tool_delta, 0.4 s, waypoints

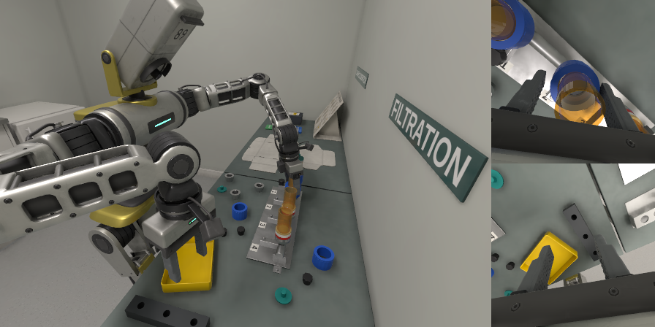R -98 351 287, 0 100 0, -55 0 -84, 55. L 181 470 721, 20 98 4, 21 0 -98, 70. Base. Camera 594, 1 46 89, 100 -1 0

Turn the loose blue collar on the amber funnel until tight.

R500500500 L500502501509480428500 B500500500
